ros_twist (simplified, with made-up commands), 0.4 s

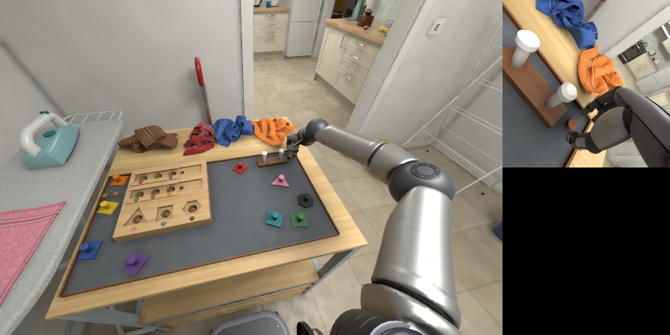R 642 -299 892, 0 0 -100, 100 8 0, 19, tips 13 17 104, 13 61 106, 6 37 62, -8 34 56. Base. Head -12 47. Camera 129 -20 1401, 67 -15 -73, -21 -98 0

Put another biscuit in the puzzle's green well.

twist: {linear: {x: 0.004, y: 0.000, z: -0.015}, angular: {x: -0.01, y: -0.04, z: 0.00}}
gripper: {position: 0.016}
thumb: {thumb_x: 0.000, thumb_y: 0.005, thumb_z: 0.000}
index: {index_x: 0.000, index_y: -0.008, index_z: -0.002}
middle: {middle_x: 0.000, middle_y: 0.000, middle_z: 0.000}
ring: {ring_x: 0.000, ring_y: 0.000, ring_z: 0.000}
cmd_vel: {linear: {x: 0.000, y: 0.000}, angular: {z: 0.000}}
head: {pan: 0.00, tilt: 0.00}
